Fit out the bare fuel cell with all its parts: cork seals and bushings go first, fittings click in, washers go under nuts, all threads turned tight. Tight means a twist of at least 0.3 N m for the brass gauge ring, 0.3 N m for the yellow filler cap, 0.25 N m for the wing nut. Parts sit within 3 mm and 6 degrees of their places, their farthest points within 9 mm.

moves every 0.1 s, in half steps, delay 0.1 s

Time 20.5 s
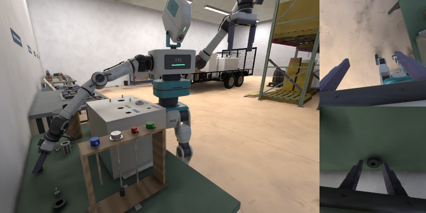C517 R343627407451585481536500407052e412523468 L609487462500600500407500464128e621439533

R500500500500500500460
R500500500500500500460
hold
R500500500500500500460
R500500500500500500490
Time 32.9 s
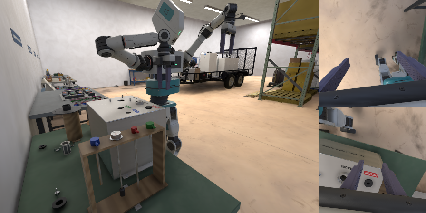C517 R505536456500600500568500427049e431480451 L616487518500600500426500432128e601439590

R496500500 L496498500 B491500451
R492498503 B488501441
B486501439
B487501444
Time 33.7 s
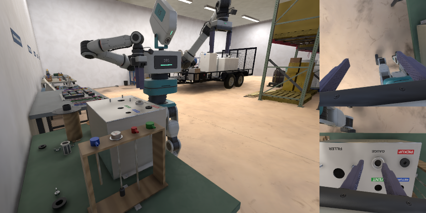C517 R471536465500600500547500412049e398480479 L595487497500600500412500453128e599439569

R504500500
hold
hold
hold
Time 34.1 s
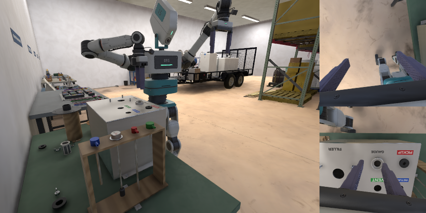C517 R472536465500600500547500412049e399480478 L596487497500600500412500453128e599439570

hold
hold
R500498500 L500506500
Re502508500 L500514500e500514500
Re502516502 L500522500e498524498
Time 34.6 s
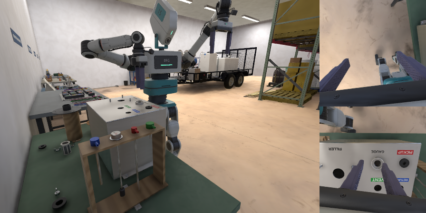C517 R472535465500600500547500412049e399480478 L596488497500600500412500453128e599440570

Re504520502 L500528500e498530498
Re504520500 L500530500e500532500
Re506524501 L500536500e500536500
Re506524501 L500538500e500540500
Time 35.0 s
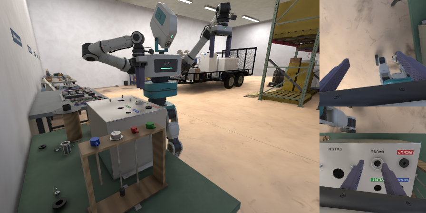C517 R472535465500600500547500412049e400485478 L596495497500600500412500453128e599447570

Re506524501 L500538500e500540500
Re506522501 L500534500e500536500
R500500500e506520501 L500530500e500532500
Re506516499 L500526500e500526500
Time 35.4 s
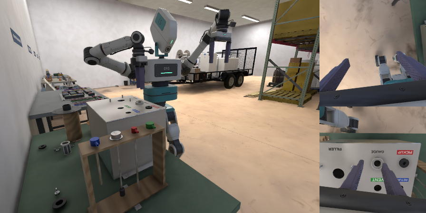C517 R472535465500600500547500412049e402490479 L596503497500600500412500453128e599455570

R500502500e504512500 L500520500e500518500
L500512500e500510500
hold
hold
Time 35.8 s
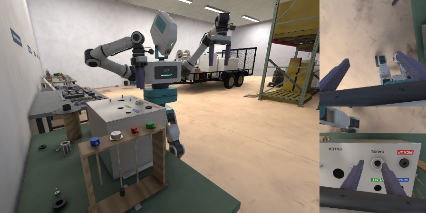C517 R472535465500600500547500412049e402492479 L596506497500600500412500453128e599458570

R489502487498502502509
R473502471496504502500
R452504451492504505500
R437504437491506507500
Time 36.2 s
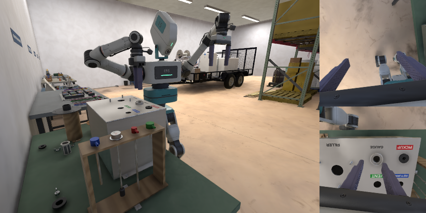C517 R466536459498600497545498411058e400494479 L596506497500600500412500453128e599458570

R427504426489508509500
R423504420487508509500e477520515
R421504420487508509500e479518514
R419502420487508509500e481518512
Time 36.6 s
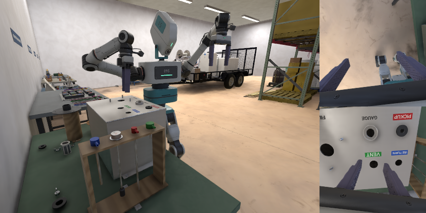C517 R450537442492599489540493409058e395499482 L596506497500600500412500453128e599458570

R417506423487510509500
R415512427487510509500
R414520435491512509500
R411530443497514506500
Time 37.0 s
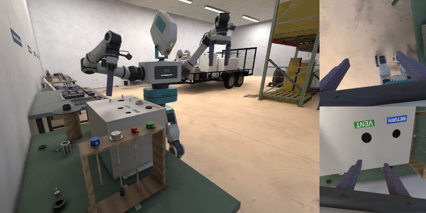C517 R432539426485597483533489406058e392504484 L596506497500600500412500453128e599458570

R407540458501514506500
R406550472505516506500
R410558488509518505500
R413566500513518505500
